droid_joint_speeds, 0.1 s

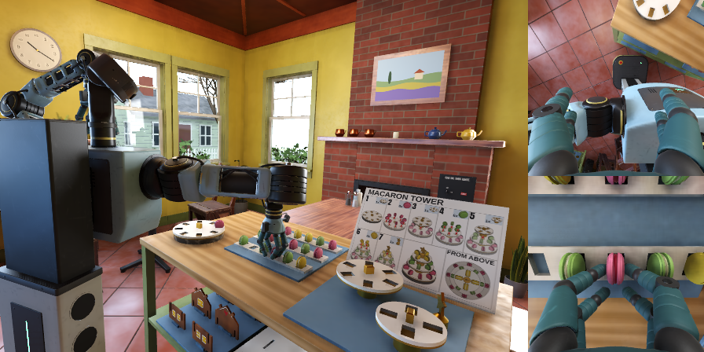R joints 109 85 -124 114 -95 76 -40, 391 -388 36, 0 0 -100, -36 -93 0, 20, tips 19 -18 131, 19 18 131, -19 17 131, -19 -16 131. L joints 170 53 -98 115 -19 115 -13, 179 181 453, 0 0 -100, 0 -100 0, 112, tips 19 66 131, 19 -66 131, -19 -66 131, -19 66 131. Torso joints 627. Base. Camera -514 -678 451, 93 34 -14, 35 -94 3

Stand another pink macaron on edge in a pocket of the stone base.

[0.19, 0.07, 0.25, 0.09, 0.16, 0.40, 0.00, 0.97, 0.000, 0.030, 0.000, 0.000, -0.015, -0.002, 0.000, -0.016, -0.002, 0.000, 0.024, -0.002, 0.00, 0.00, 0.00, 0.00, 0.00, 0.00, 0.00, 0.00, 0.000, 0.000, 0.000, 0.000, 0.000, 0.000, 0.000, 0.000, 0.000, 0.000, 0.000, 0.000, 0.000, 0.000, 0.000, 0.00]
